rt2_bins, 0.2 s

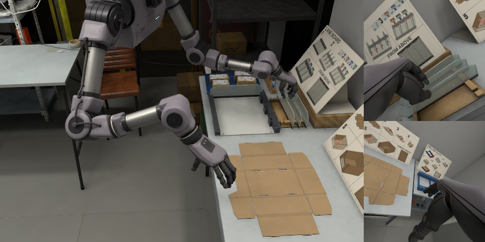R 468 -407 270, 0 0 -100, 100 0 0, 96, tips 15 -12 123, 26 105 124, 5 106 125, -16 106 122, -40 102 103. L 593 387 98, 7 3 -100, -91 -41 -8, 13, tips 16 -33 124, 22 -61 125, 5 -61 125, -12 -62 122, -31 -62 109. Base. Camera 685 -1134 1016, -32 74 -59, 93 38 -2

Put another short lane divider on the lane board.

0 128 128 128 128 128 128 0 128 128 128 128 128 128 128 128 128 128 128 128 128 128 128 127 128 120 128 128 128 219 128 128 128 128 128 128 128 128 128 128 128 128 128 128 128 128 128 128
